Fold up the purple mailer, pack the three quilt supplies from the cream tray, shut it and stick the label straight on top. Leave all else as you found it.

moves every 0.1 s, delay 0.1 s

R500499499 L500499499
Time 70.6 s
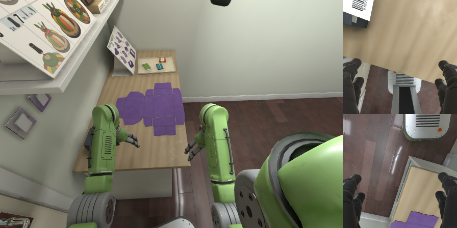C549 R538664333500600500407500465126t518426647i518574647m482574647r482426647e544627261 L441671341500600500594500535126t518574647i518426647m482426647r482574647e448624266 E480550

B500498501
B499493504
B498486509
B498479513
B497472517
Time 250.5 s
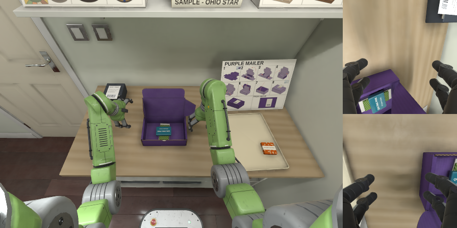C553 R542661353499600501400499494086t518449647i518551647m482551647r482449647e549627280 L445656369510587549505450587110t518563647i518437646m482437646r482564646e449635269 E500553

R549503490500477499500
R549503489499476499500
R549502489500476499500
R549502489500476499500
R548503489500476499500
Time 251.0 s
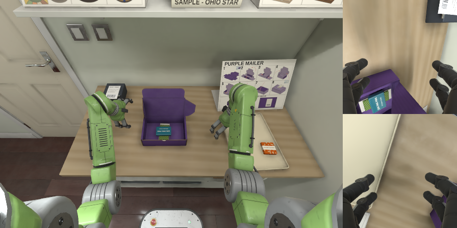C553 R569663348499600500412499453086t518449647i518551647m482551647r482449647e557625275 L444656369510587549505450587110t518563647i518437646m482437646r482564646e449635269 E500553

R548502489500476499500
R549502489500475499500
R548502489500475499500
R548502489500476499500
R548502489500476499500
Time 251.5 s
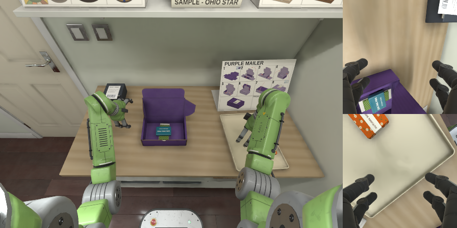C553 R596665342499600500443499418086t518449647i518551647m482551647r482449647e565622274 L444656369510587549505450587110t518563647i518437646m482437646r482564646e449635269 E500553

R549502489501476499500
R549502489501476499500
R546502489500477499500
R537501491500481499500
R527500494500486499500
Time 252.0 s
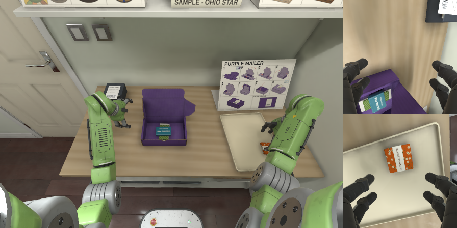C553 R622666337499600500484499401086t518449647i518551647m482551647r482449647e576618277 L444656369510587549505450587110t518563647i518437646m482437646r482564646e448635269 E500553

R514500496500493499500
hold
hold
hold
hold
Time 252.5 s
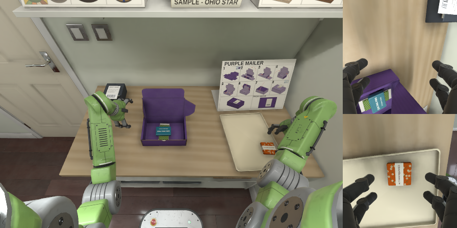C553 R630667335500600499497499400086t518449647i518551647m482551647r482449647e580616277 L444656369510587549505450587110t518563647i518437646m482437646r482564646e448635269 E500553

hold
R498499500
hold
hold
hold
R499513499
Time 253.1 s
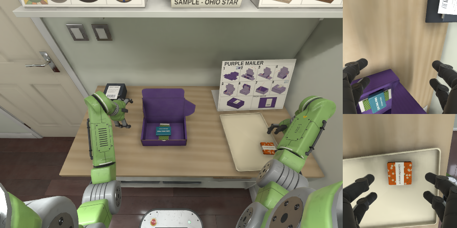C553 R629667335500600499497499400086t518449647i518551647m482551647r482449647e580616277 L444656369510587549505450587110t518563647i518437646m482437646r482564646e448635269 E500553

R499528499
R499534499
R499532500
R499526499
R499518499
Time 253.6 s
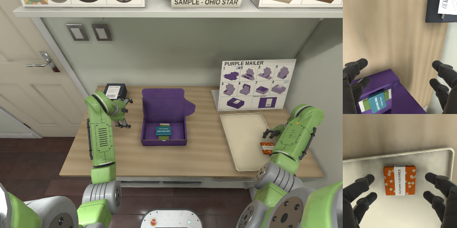C553 R629680336499600499497499400086t518449647i518551647m482551647r482449647e579622277 L444656369510587549505450587110t518563647i518437646m482437646r482564646e448635269 E500553

R499508499
hold
R499500498
Rt500504500i500498500m500498500r500503500
Rt500506500i500495500m500496500r500505500
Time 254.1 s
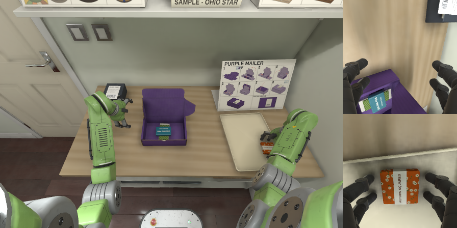C553 R629685336500600500497500400086t518449647i518551647m482551647r482449647e579624277 L444656369510587549505450587110t518563647i518437646m482437646r482564646e448635269 E500553

hold
Ri500495500m500496500r500505500
Ri500495500m500495500r500505500
Ri500495500r500505500
Rt500501499i500495500m500495500r500505500
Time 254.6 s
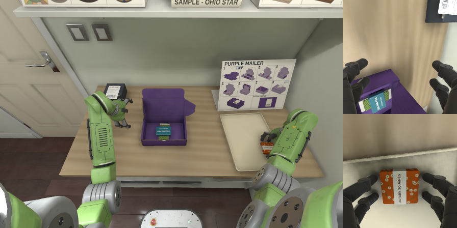C553 R629685336500600500497500400075t518455647i518546647m482547647r482453646e579624277 L444656369510587549505450587110t518563647i518437646m482437646r482564646e448635269 E500553

Rt500502499i500495500m500495500r500505500
Rt500503500i500495500m500495500r500505500
Rt500505500i500495500m500495500r500505500
Rt500505500i500495500m500495500r500505500
Rt500505500i500495500m500495500r500505500
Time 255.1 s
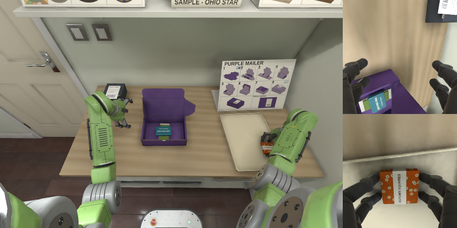C553 R629685336500600499497499400064t518459647i518540647m482541647r482459646e579624277 L444656369510587549505450587110t518563647i518437646m482437646r482564646e448635269 E500553

Rt500505500i500495500m500495500r500505500
Rt500499500i500499500m500495500r500505500
Rt500504499i500494499m500494499r500506499
Rt500514497i500480496m500481496r500519497
Rt500523495i500468492m500469492r500531493
R500500499t500525494i500465490m500466490r500535490
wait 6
R498480499
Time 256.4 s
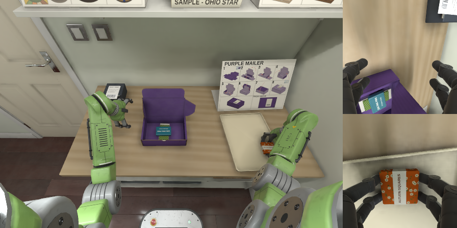C553 R629685336500600500497500400057t518463646i518537646m482537646r482463646e579624277 L444656369510587549505450587110t518563647i518437646m482437646r482564646e449635269 E500553

R495462500500502500500
R486464502501508500500
R475477502500515500500
R468487503499519500500
R465491504500521501500
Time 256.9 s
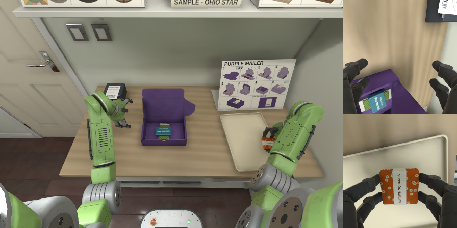C553 R623673336500600500485500401057t518463646i518537646m482537646r482463646e576621276 L444656369510587549505450587110t518563647i518437646m482437646r482564646e448635269 E500553

R464493505500522501500
R464494504500522500500
R464494504500522501500
R464494504500522501500
R464493504500522501500
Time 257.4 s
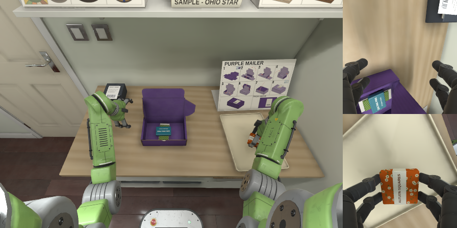C553 R604669339500600500447501415057t518463646i518537646m482537646r482463646e567624273 L444656369510587549505450587110t518563647i518437646m482437646r482564646e449635269 E500553

R464494503500521501500
R464494503500521501500
R465494504499522501500
R465494504499522501500e490498501
R464494504500521500500e489494499 Le500499500
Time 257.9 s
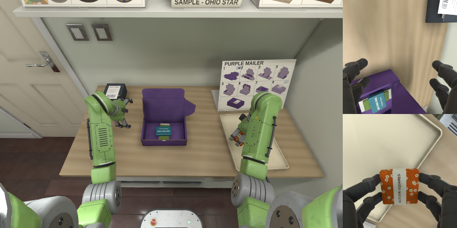C553 R585666341500600500417500444057t518463646i518537646m482537646r482463646e561626271 L444656369510587549505450587110t518563647i518437646m482437646r482564646e449635269 E500553

R465494504500521500500e490493498 Le500501501
R465494503500522501500
R464494504500522501500
R464494505500521501500
R462495506500516501500
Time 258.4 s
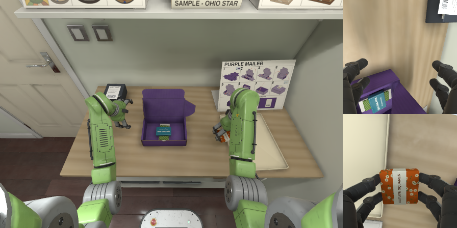C553 R565664344500600500402500482057t518463646i518537646m482537646r482463646e555625271 L444657369510587549505450587110t518563647i518437646m482437646r482564646e449636269 E500553

R459497509500510500500
R455498512500505500500
R452499513
R451499513
R451499512501500501500
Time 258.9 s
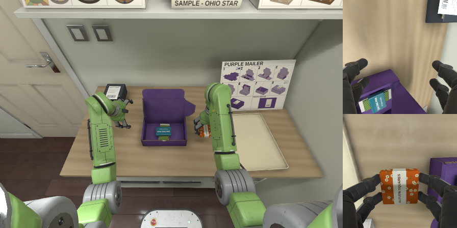C553 R542663349501600500400501500057t518463646i518537646m482537646r482463646e548626277 L444657369510587549505450587110t518563647i518437646m482437646r482564646e449636269 E500553

R451499510
R451500508
R450500506
R450500506
R451501507
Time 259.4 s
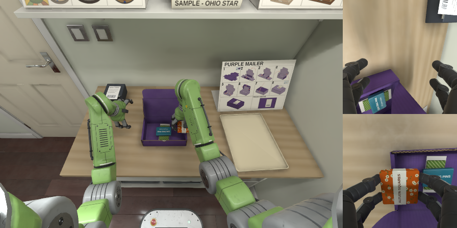C553 R514663355501600500400501501057t518463646i518537646m482537646r482463646e537625286 L445657369510587549505450587110t518563647i518437646m482437646r482564646e449636269 E500553

R453504508
R462505507
R474505505
R488503503
hold
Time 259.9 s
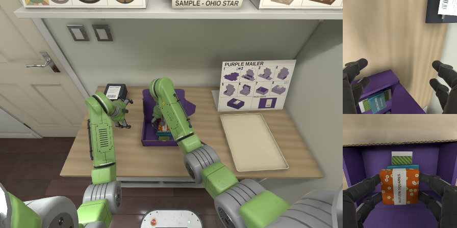C553 R492665359501600500400501501057t518463646i518537646m482537646r482463646e527622292 L445657368510587549505450587110t518563647i518437646m482437646r482564646e449636269 E500553

hold
R502499499
hold
hold
R502500499
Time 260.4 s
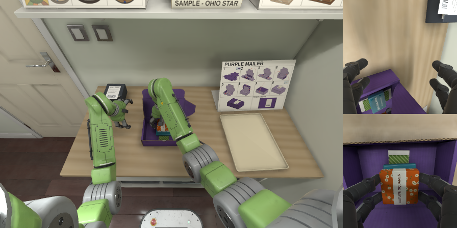C553 R491666359500600500400500500057t518463646i518537646m482537646r482463646e526622293 L445657368510587549505450587110t518563647i518437646m482437646r482564646e449636269 E500553

hold
R502499499
hold
hold
hold
R501510499
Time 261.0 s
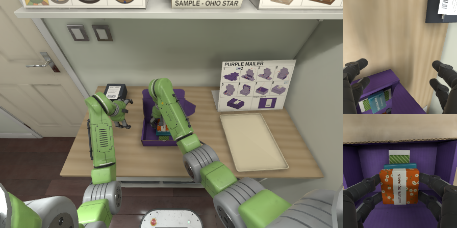C553 R491666359500600500400500500057t518463646i518537646m482537646r482463646e526622293 L445657368510587549505450587110t518563647i518437646m482437646r482564646e449636269 E500553

R501522499
R501526499
R501523499
R501519499
R501514498t500518496i500474494m500474494r500526494
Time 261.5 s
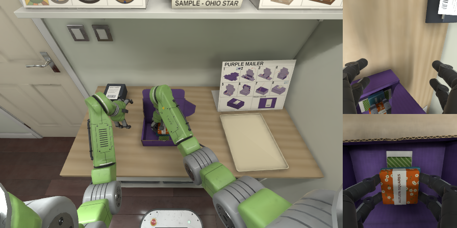C553 R492676359500600500400500500057t518463646i518537646m482537646r482463646e527625291 L445657368510587549505450587110t518563647i518437646m482437646r482564646e449636269 E500553

Rt500506499i500491499m500491499r500509499
R501501498t500499500i500501500m500501500r500499500
R501501499t500499500i500501500m500501500r500499500
Rt500499500i500502500m500502500r500499500
Rt500498500i500502500m500502500r500498500
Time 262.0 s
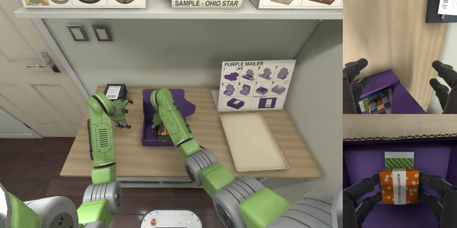C553 R491680359500600500400500500062t518461646i518538646m482539646r482461646e527626291 L445657369510587549505450587110t518563647i518437646m482437646r482564646e449636269 E500553

Rt500495500i500506500m500506500r500495500
Rt500493500i500509500m500508500r500493500
Ri500510500m500509500
Ri500508500m500507500r500497500
Rt501500500i500503500m500503500
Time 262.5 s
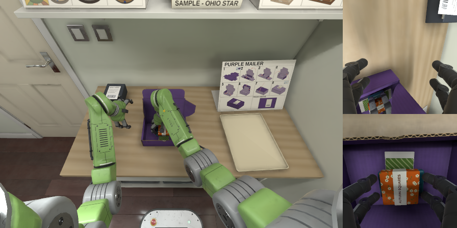C553 R492680359500600500400500500078t518454646i518548646m482547646r482454646e527626291 L445657369510587549505450587110t518563647i518437646m482437646r482564646e449636269 E500553

Ri500498500m500500501
Rm500498500
Rm500497500
hold
R501495499
R502478499
R505461498
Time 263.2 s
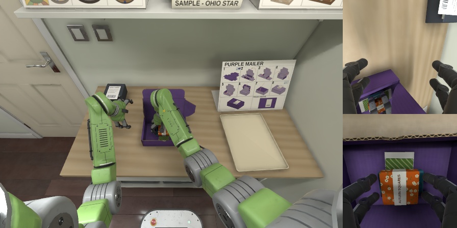C553 R492680359500600500400500500077t519454646i518547646m482547646r482454646e527626291 L445657368510587549505450587110t518563647i518437646m482437646r482564646e449636269 E500553

R516461495
R529472492500499500500t500502500i500496500m500497500r500503500
R539481490500497500500t500508500i500491500m500491500r500509500
R544487489501493501500t500511500i500487500m500488500r500513500
R542491490504485501500t500512500i500488500m500488500r500512500e523503479 Le500501501
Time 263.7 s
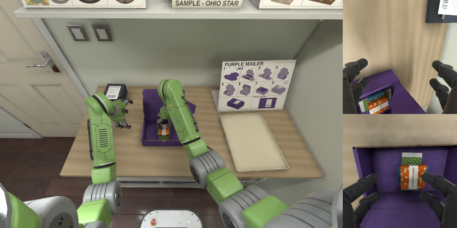C553 R503664357499600502400499498070t519457646i518543646m482543646r482457646e533625288 L445657368510587549505450587110t518563647i518437646m482437646r482564646e449636269 E500553

R539493490507478502500t500511500i500488500m500488500r500512500
R536494491508475503500t500511500i500489500m500488500r500512500
R535495491509474502500t500504499i500494499m500494499r500506499
R534495492509473502500t500515495i500478493m500478493r500522493
R534497493509473501500t500503500i500497500m500497500r500502500
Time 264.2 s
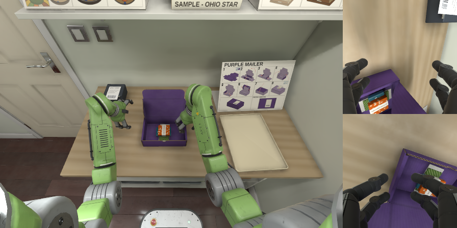C553 R523660352491599513408497460036t519474646i518526646m482526646r482475646e544630275 L445657369510587549505450587110t518563647i518437646m482437646r482564646e449637269 E500553

R533498495509473499500t500507499i500490498m500489498r500511498
R531500497509474497500t500516494i500478491m500477490r500523490
R529501498510474496500t500497502i500505502m500506502r500494502
R529502498510474495500i500513505
R529502498510474495500
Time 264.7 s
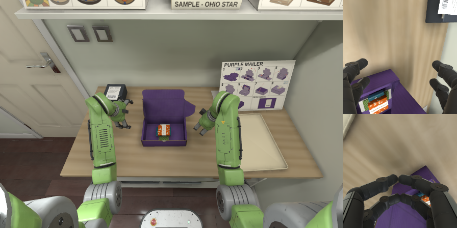C553 R540660351483596524440509421001t519489642i518506640m482507641r482493641e551633266 L444657369510587549505450587110t518563647i518437646m482437646r482564646e449637269 E500553

R529502498510474496500
R529502498510474496500
R529501498510475496500
R524501498508479497500
R516501498506485497500
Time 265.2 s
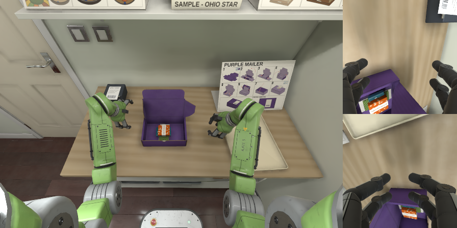C553 R556661351476592532486529405030t519477647i518523647m482523646r482477646e555634261 L444657369510587549505450587110t518563647i518437646m482437646r482564646e449637269 E500553

R508500499503492498500
hold
hold
R500500499
hold
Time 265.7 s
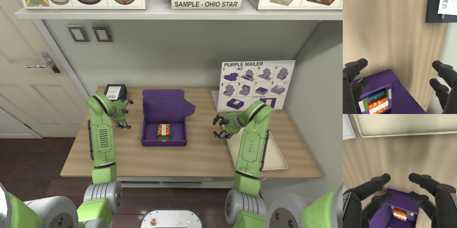C553 R560661350474591533500534406030t519477647i518523647m482523646r482477646e556634261 L444657369510587549505450587110t518563647i518437646m482437646r482564646e449637269 E500553

hold
B497503500
B491513499
B483523499
B481526499
B485520499
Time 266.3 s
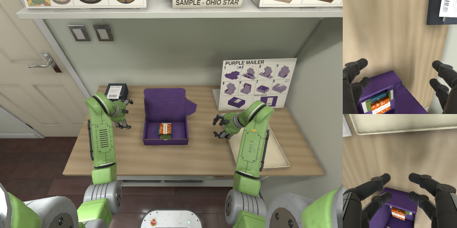C553 R559662349473591532500534406030t519477647i518523647m482523646r482477646e554634259 L443657368510587549506451587110t518563647i518437646m482437646r482564646e446636267 E500553

hold
hold
hold
hold
hold
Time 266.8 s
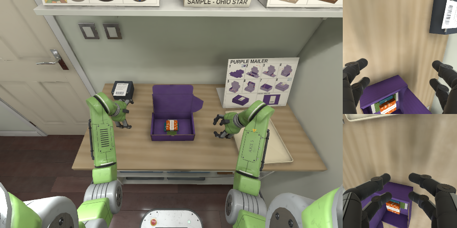C553 R561661351474591533500534406030t519477647i518523647m482523646r482477646e557634262 L445657369510587549505450587110t518563647i518437646m482437646r482564646e449637270 E500553

hold
hold
hold
hold
hold
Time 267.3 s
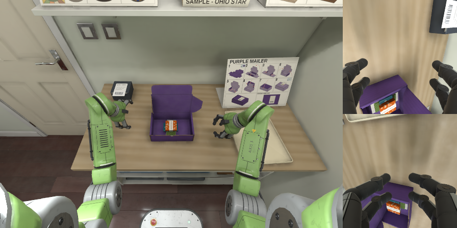C553 R560661351474591533500534406030t519477647i518523647m482523646r482477646e557634262 L445657369510586549505450586110t518563647i518437646m482437646r482564646e450637270 E500553

R502502520 L508500494494491497500
R500502539 L513500487488481494500
R499501546 L516500486485478494500
R499501545 L516500486485478494500
R499500537 L515501486485478493500
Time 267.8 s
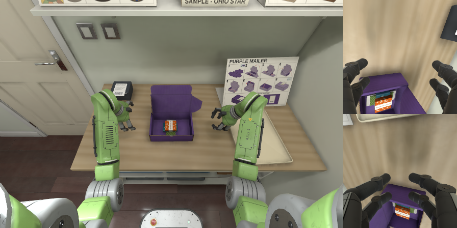C553 R560662364474591532500533406030t519477647i518523647m482523646r482477646e559631274 L449658365506592538483464591110t518563647i518437646m482437646r482564646e450635272 E500553

R500499525501500500500 L515501485485478493500
R500499512 L516500485485478493500
L516500485485478493500
L515501486485478493500
L516502487486478494500
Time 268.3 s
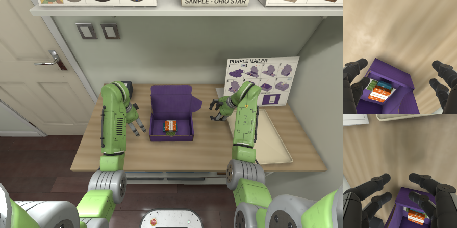C553 R560663376474591532500533406030t519477647i518523647m482523646r482477646e560628283 L457659356508599514442493581110t518563647i518437646m482437646r482564646e452630277 E500553

Re500501501 L519502491489477496500e505485504
Re500502501 L524503495492475499500e508487502
L529504499495474502500e511495505
Re500503502 L531504502498474504500e514498505
L532504503499474505500e515497507
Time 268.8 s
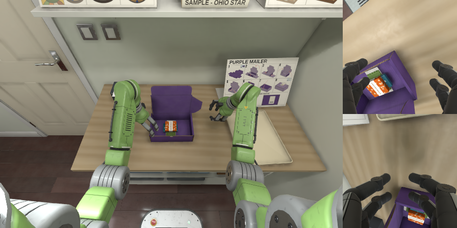C553 R560664376474591533500534406030t519477647i518523647m482523646r482477646e560629283 L470662352509600500412508547110t518563647i518437646m482437646r482564646e456625280 E500553

L532504504498474505500
Re501493501 L534505507499478504500
L535506511500483503500
L534511513500489501500
L531517515500494500500
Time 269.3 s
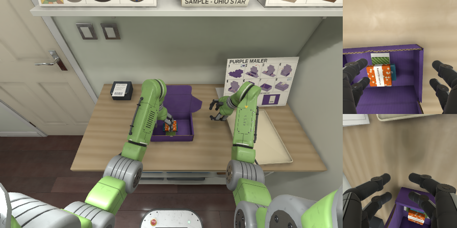C553 R560663376474591533500534406030t519477647i518523647m482523646r482477646e560629283 L488664356500600500400500505110t518563647i518437646m482437646r482564646e466624286 E500553

L522528512
R498500500 L512537507
R491502507 L505535502
R483504515 L501527500
R479505519 L499521500
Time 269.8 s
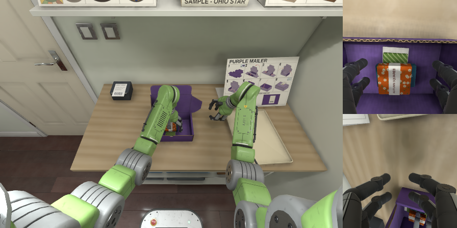C553 R558664377474591533500534406030t519477647i518523647m482523646r482477646e559629284 L498680362499600498400499500110t518563647i518437646m482437646r482564646e471626291 E500553

R479505517 L498519500501500499500
R480503508 L499518500
R480501497 L499516499
R483500490501500500500 L498513496
R487501488502500499500 Lr500497501
